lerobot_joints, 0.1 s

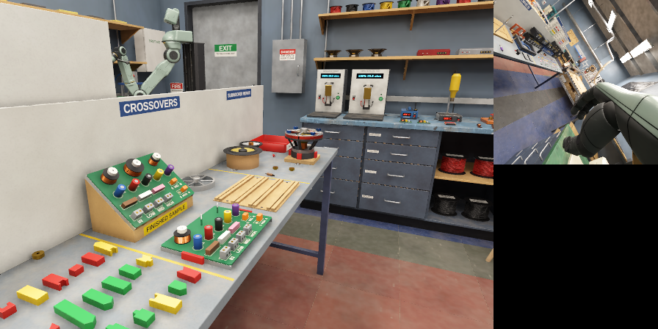R joints 15 37 132 40 -110 -32, 627 1 1275, 50 0 -87, 62 70 36, 50, tips 19 22 149, 31 91 150, 8 91 150, -13 48 79. Torso joints 700. Base. Camera 1286 2375 1279, -61 -74 -28, -77 64 0
{"j1.pos": 15.1, "j2.pos": 36.5, "j3.pos": 131.6, "j4.pos": 40.3, "j5.pos": -109.6, "j6.pos": -32.3, "grip.pos": 43, "thumb_x.pos": 19.1, "thumb_y.pos": 21.9, "thumb_z.pos": 149.1, "index_x.pos": 30.8, "index_y.pos": 90.6, "index_z.pos": 150.2, "middle_x.pos": 8.2, "middle_y.pos": 90.7, "middle_z.pos": 150.0, "ring_x.pos": -13.3, "ring_y.pos": 48.4, "ring_z.pos": 79.3, "t1.pos": 700.2, "forward.pos": 0.0, "left.pos": 0.0, "turn_left.pos": 0.0}

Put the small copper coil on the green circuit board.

{"j1.pos": 15.3, "j2.pos": 36.4, "j3.pos": 131.9, "j4.pos": 40.6, "j5.pos": -109.6, "j6.pos": -32.2, "grip.pos": 43, "thumb_x.pos": 19.2, "thumb_y.pos": 22.5, "thumb_z.pos": 148.8, "index_x.pos": 30.5, "index_y.pos": 91.1, "index_z.pos": 150.1, "middle_x.pos": 8.2, "middle_y.pos": 90.7, "middle_z.pos": 150.0, "ring_x.pos": -13.3, "ring_y.pos": 48.3, "ring_z.pos": 78.9, "t1.pos": 700.2, "forward.pos": 15.6, "left.pos": 0.3, "turn_left.pos": 2.1}
